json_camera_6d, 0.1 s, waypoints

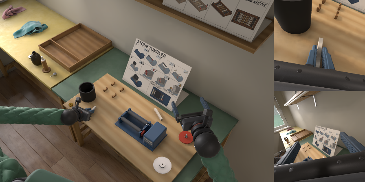R 207 48 1038, -18 -68 71, 98 -15 10, 110. L -276 118 1541, 39 -10 91, 87 36 -34, 15. Base. Camera 1248, 0 -67 -74
{"right": {"position": [0.207, 0.048, 1.038], "rotation": [-0.035, -0.722, -0.691, 0.984, -0.147, 0.105], "gripper": 0.110}, "left": {"position": [-0.276, 0.118, 1.541], "rotation": [0.299, -0.927, -0.228, 0.869, 0.363, -0.337], "gripper": 0.015}, "base": [0.000, 0.000, 0.000]}

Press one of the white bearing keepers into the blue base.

{"right": {"position": [0.207, 0.047, 1.038], "rotation": [-0.034, -0.721, -0.692, 0.984, -0.147, 0.105], "gripper": 0.110}, "left": {"position": [-0.276, 0.118, 1.541], "rotation": [0.292, -0.930, -0.221, 0.874, 0.354, -0.334], "gripper": 0.000}, "base": [0.000, 0.000, 0.000]}
